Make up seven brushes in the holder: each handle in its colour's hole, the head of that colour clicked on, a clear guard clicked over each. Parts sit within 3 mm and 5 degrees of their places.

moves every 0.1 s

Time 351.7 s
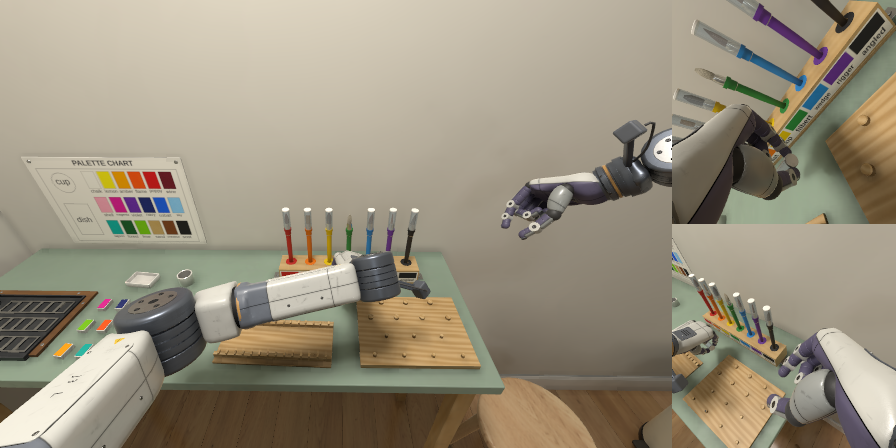C533 R585573360443579475470508595013t515527625i515567626m506543574r490540566l479539559e629568275 L506621369470593519496518402006t515469625i516441626m507456567r490459560l479460555e439586313

L499478503508489487500
L499478503509489487500
L499479504509488486500
L499479505508488486500
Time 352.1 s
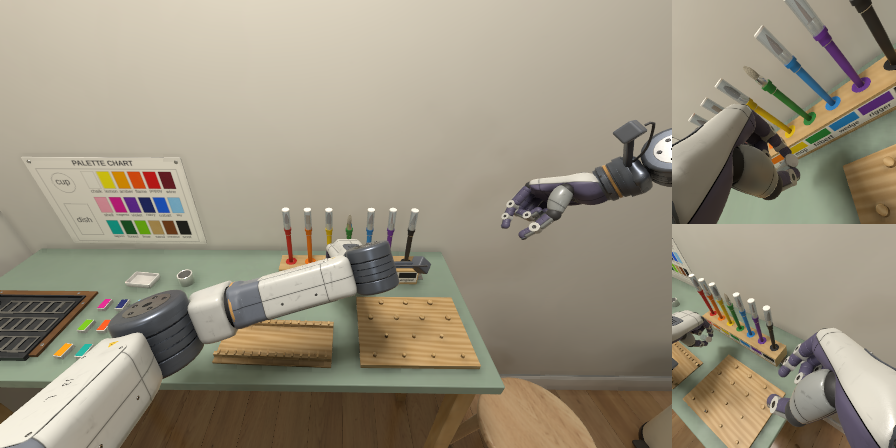C533 R585573360443579475470508595013t515527625i515567626m506543574r490540566l479539559e629568275 L506611370485595527516529406006t515469625i516441626m507456567r490459560l479460555e438587313

L499479505508488486500e501499500
L500479505508488486500
L500479505509488486500
L500480505508489486500
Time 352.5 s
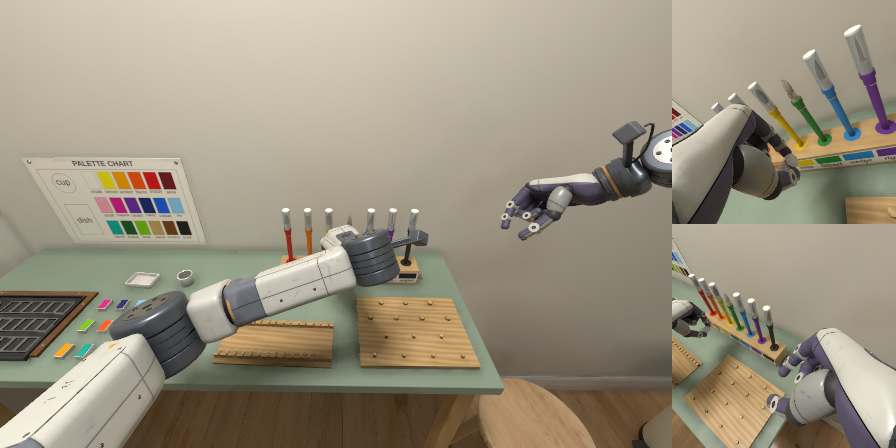C533 R585574360443579475470508595013t515527625i515567626m506543574r490540566l479539559e629568275 L506603373498593536538534414006t515469625i516441626m507456567r490459560l479460555e438588312

L500480506508489486500
L500480507508488487500
L500481508509488487500
L500480508509488486500
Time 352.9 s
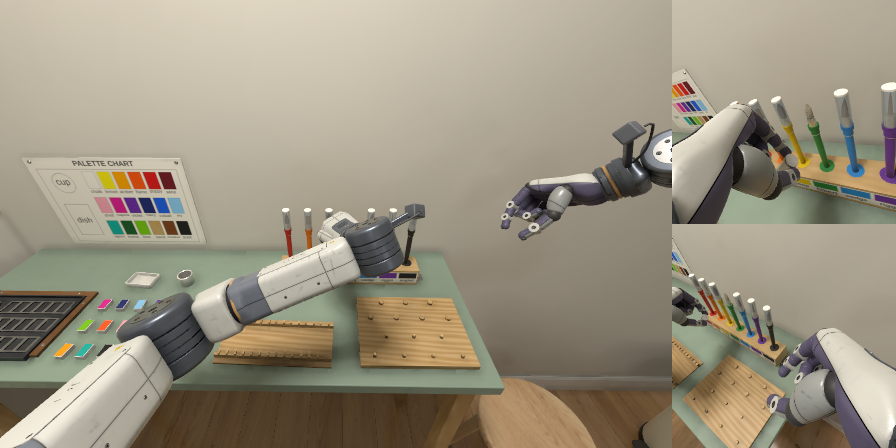C533 R585574360443579475470508595013t515527625i515567626m506543574r490540566l479539559e629568275 L506594376509587548559534426006t515469625i516441626m507456567r490459560l479460555e441588312

L501481508508489486500e508498501
L501482509508489486500e509496502
L500482510509488486500
L501482510509488486500
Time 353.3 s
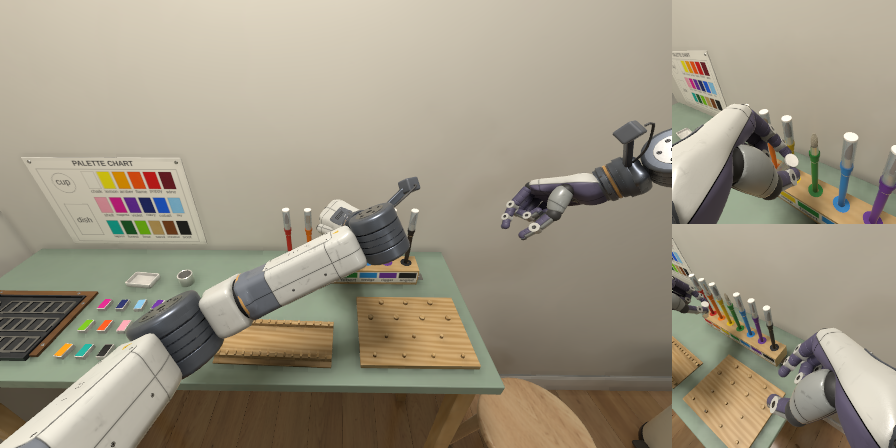C533 R585573360443579475470508595013t515527625i515567626m506543574r490540566l479539559e629568275 L507586380518578560576528441006t515469625i516441626m507456567r490459560l479460555e445587313

L501483510508488487500
L501484512508489487500t501494498i500504499r499499499
L501485513509489486500e511495501
L502486514509488486500e509486504
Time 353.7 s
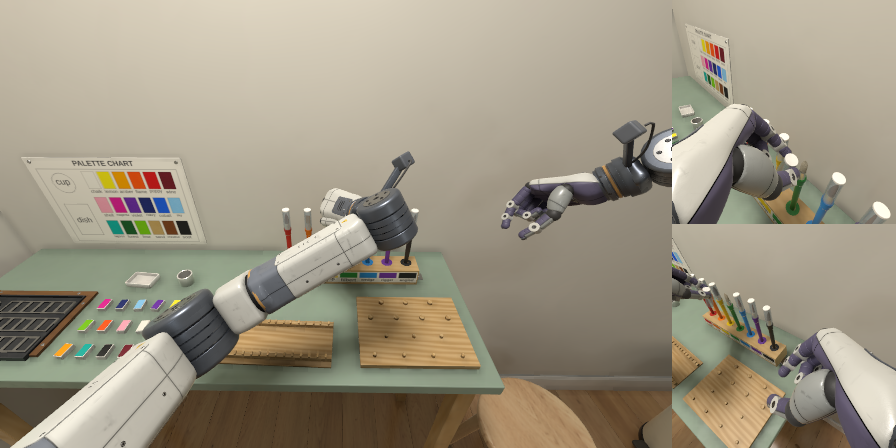C533 R585573360443579475470508595013t515527625i515567626m506543574r490540566l479539559e629568275 L508579386521566572589518458006t515469624i515440626m507456567r490458560l479460555e450586313

L502489516508488486500e507480506
L502492518508489487500e507479506
L501497518507491488500e506484504
L501501515506492490500e505488502
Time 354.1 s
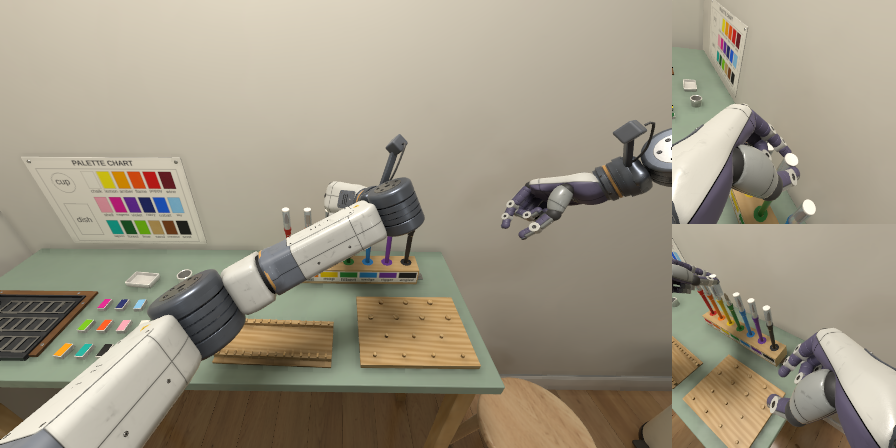C533 R585573360443579475470508595013t515527625i515567626m506543574r490540566l479539559e629568275 L508575393520553582596504474006t516469624i515440626m507456567r490458560l479460554e453578315

L500503509e503493501
hold
hold
hold
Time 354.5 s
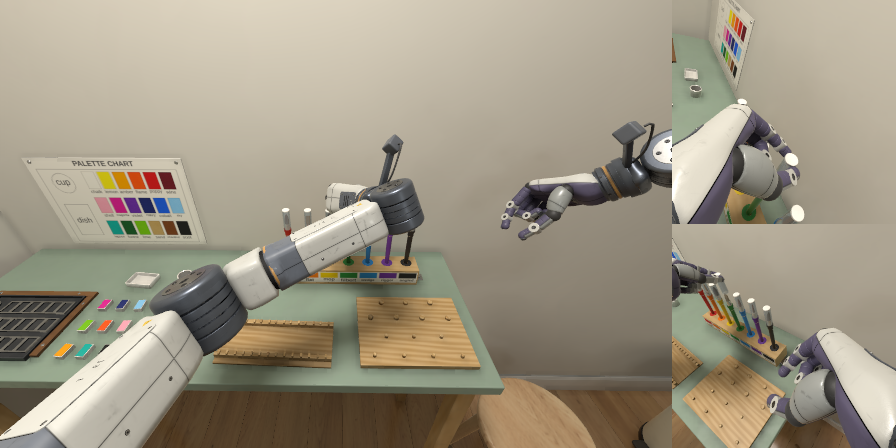C533 R585574360443579475470508595013t515527625i515567626m506543574r490540566l479539559e629568275 L508576396519550584597500478006t516469624i515440626m507456567r490458560l479460554e454577315

L499500500500500503500
L499502500499500506500e499493502
L499506500t501496499i501506498
L499511500e496497501
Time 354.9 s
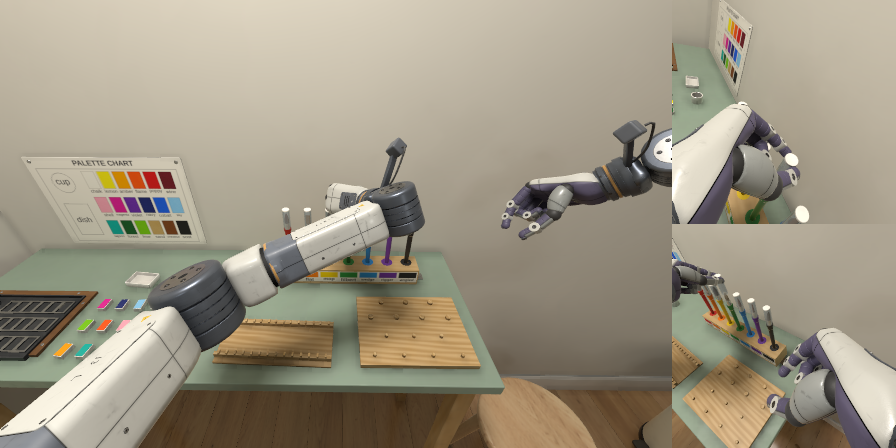C533 R585573360443579475470508595013t515527625i515567626m506543574r490540566l479539559e629568275 L508577396516552584597505478006t516469624i516441626m507456567r490458560l479460554e453575316

L500514500e497498501
L500513500e496500500
L500514500e499503500
L500513500
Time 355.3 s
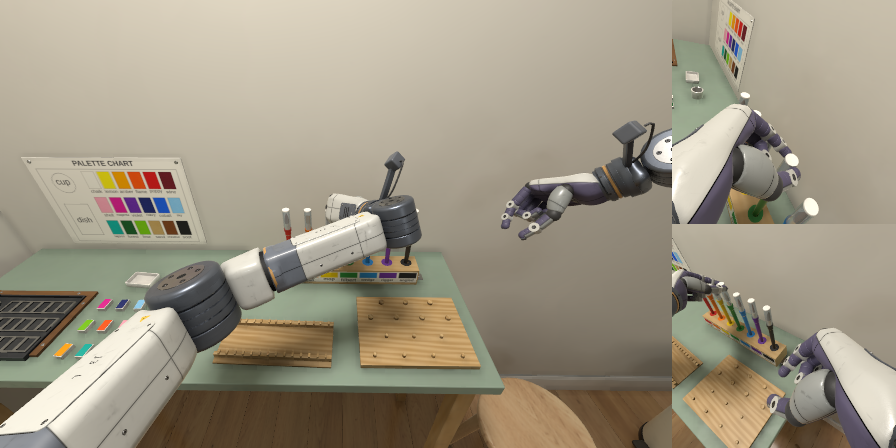C533 R585573360443579475470508595013t515527625i515567626m506543574r490540566l479539559e629568275 L508583396516552584597505478006t516469624i516441626m507456567r490458560l479460554e452576316

L500509500
hold
Lt500494499i501504499
hold
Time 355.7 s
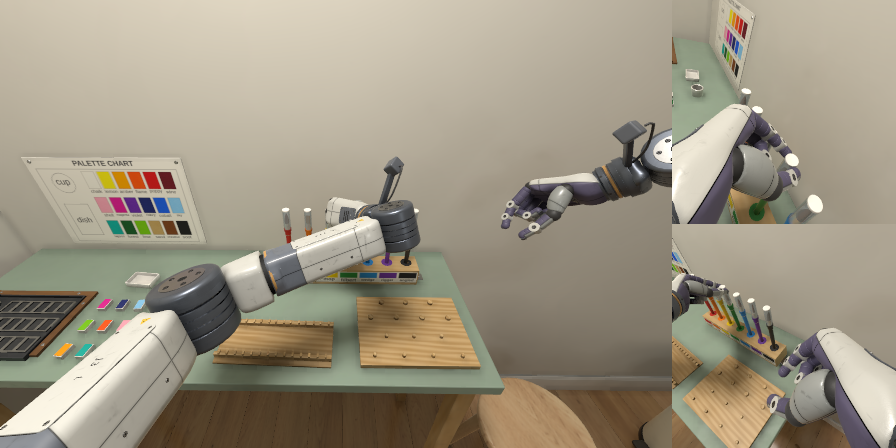C533 R585573360443579475470508595013t515527625i515567626m506543574r490540566l479539559e629568275 L508584396516552584597505478006t516469624i516441626m507456567r490458560l479460554e452577316

hold
hold
hold
L500502500t500491497i501509497r500500499l500499499
L500505500t500490497i501510497m500499498r500499498l500499498
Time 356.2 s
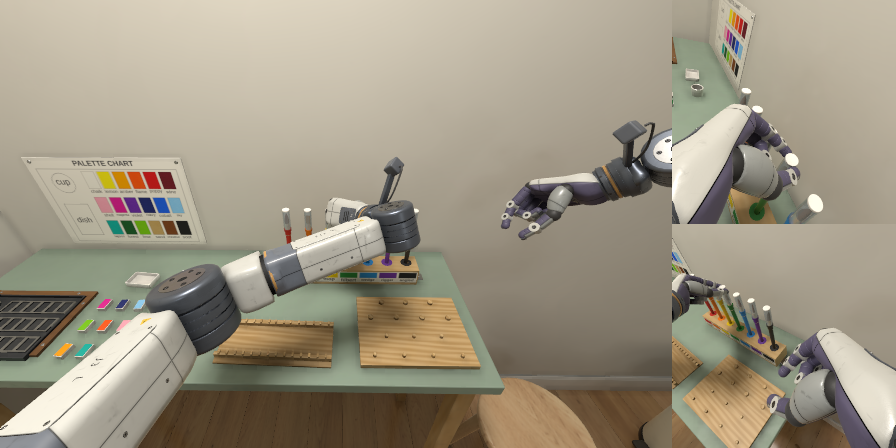C533 R585573360443579475470508595013t515527625i515567626m506543574r490540566l479539559e629568275 L508585396516552584597505478005t516468624i516441626m507456567r490458559l479459554e452577315

L501507501500500501500t500489497i501511497m500500497
L501507501m500500497r500499498l500499498e500499500
L501509500501500502500m500500498r500499498e499499500
L499512500t500487496i502514495e500502500
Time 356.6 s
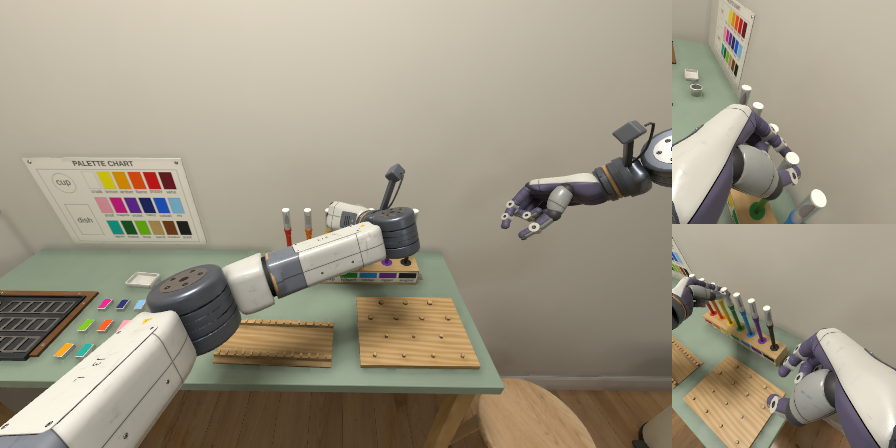C533 R585573360443579475470508595013t515527625i515567626m506543574r490540566l479539559e629568276 L508587396515551585597507478005t517468624i516441626m507455563r490457557l478458552e452577316

L499512501500500502500t499485495i503516494l500500499
Lt498483494i503518493
L500504502498500500500t497481493i504520492
L500500502498500499500t497479493i504522491
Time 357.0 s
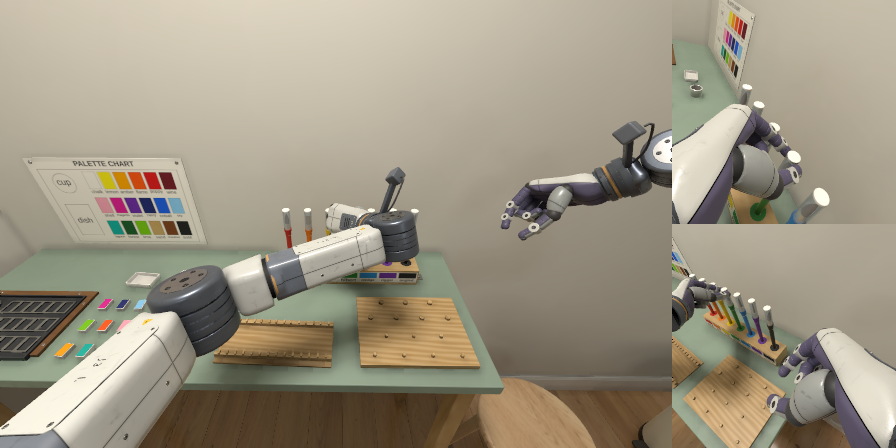C533 R585573360443579475470508595013t515527625i515567626m506543574r490540566l479539559e629568276 L508588396515551585597508478004t519467624i518441626m507455563r490457556l478458551e452577316

L500500501498500499500t497478492i503523490
hold
hold
hold
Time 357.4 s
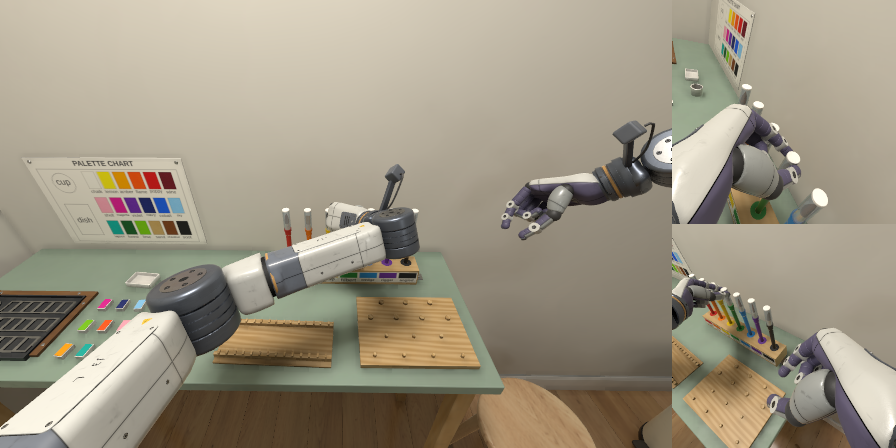C533 R585573360443579475470508595013t515527625i515567626m506543574r490540566l479539559e629568275 L508587396516552584597507478004t518467624i518441626m507455563r490457556l478458551e452577316

hold
L499501501
L498500502t499483494i502518493
Lt499494498i500506498
Lt500501500i500499500
Lt500503500i499497500
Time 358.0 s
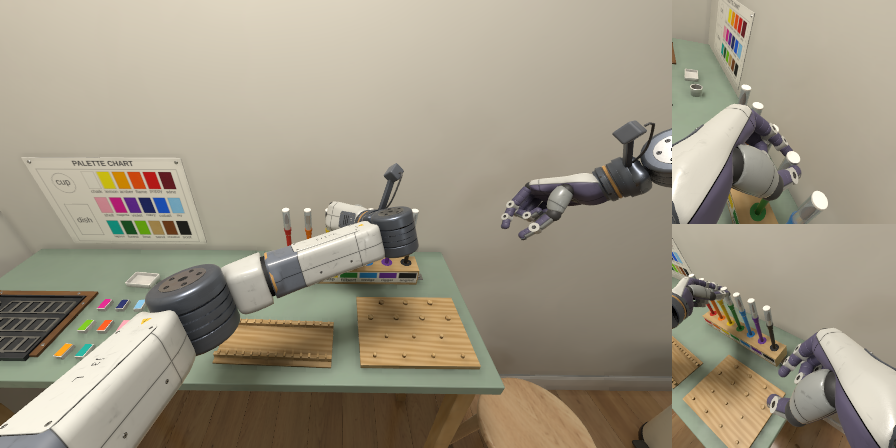C533 R585573360443579475470508595013t515527625i515567626m506543574r490540566l479539559e629568275 L508587396516552584597507478006t518468624i517439626m507455563r490457556l478458551e452577316

Lt500505500i500496500
Lt498509500i499491499m500501505r500502503l501502504
Lt498505500i499493499m500500506r500501503l500501503
Lt498502500i498496499m500500506r500502507l501502505
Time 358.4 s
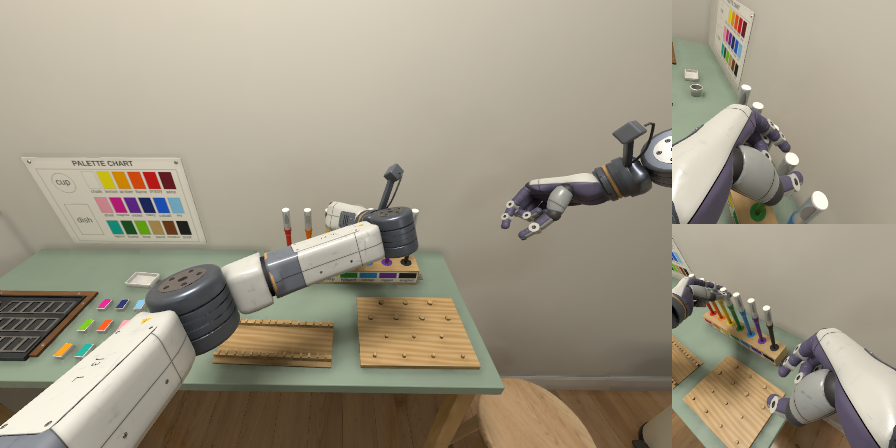C533 R585573360443579475470508595013t515527625i515567626m506543574r490540566l479539559e629568275 L508587396516552584597507478017t517476624i517432625m507456567r490458559l478460554e452577315

L500500498t498498500i498500500m499500507r500502507l501501506
L498496493500503500500t500492499i500507499m499501504r500501505l501501504
L495492487499507501500t500498500i500503500m500500503r500500503l500500503
L490487481497512502500t500493499i500506499r500500501l500500501
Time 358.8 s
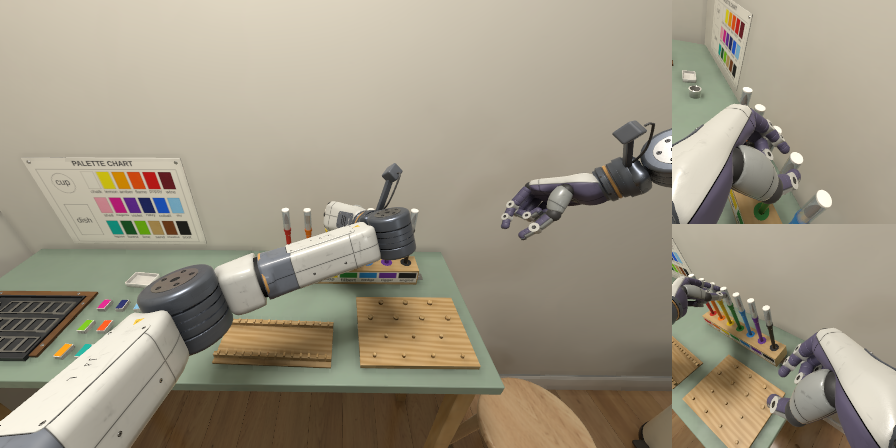C533 R585574360443579475470508595013t515527625i515567626m506543574r490540566l479539559e629568275 L507586393519552583596507473010t516471624i516435625m506457573r490460565l479461559e447577316

L485485476496516503500t499502501i499498501m500500501e455496500
L479484475496519503500t500495499i501506499m500500499r500500499l501500499e445494497
L475486477496519503500t500503501i500498501m500500501r500500501l501500500e444495493
L471488480496519503500i500498500r500500501e444494489
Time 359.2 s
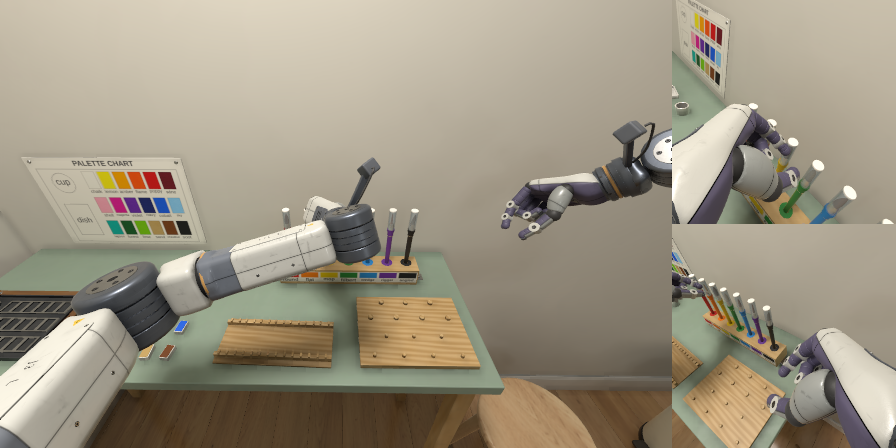C533 R585573360443579475470508595013t515527625i515567626m506543574r490540566l479539559e629568275 L500580383536558573586509450007t515469624i516438625m507456573r490460566l479461559e428575315

L469490483496519503500l500500501
L468491485496520503500
L467493486495520503500t500501500
L466494488495519503500
